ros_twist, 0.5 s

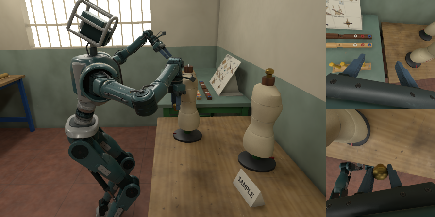R 397 -277 250, 0 0 -100, 20 -98 0, 33. L 516 288 409, 61 -36 -71, -50 -87 1, 76. Base. Camera 92 -1274 651, 22 90 -37, 97 -24 -2

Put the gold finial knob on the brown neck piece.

right_twist: {linear: {x: 0.000, y: 0.002, z: 0.243}, angular: {x: 0.00, y: 0.00, z: 0.39}}
right_gripper: {position: 0.000}
left_twist: {linear: {x: 0.000, y: 0.000, z: 0.000}, angular: {x: 0.00, y: 0.00, z: 0.00}}
left_gripper: {position: 0.076}
cmd_vel: {linear: {x: 0.000, y: 0.000}, angular: {z: 0.000}}
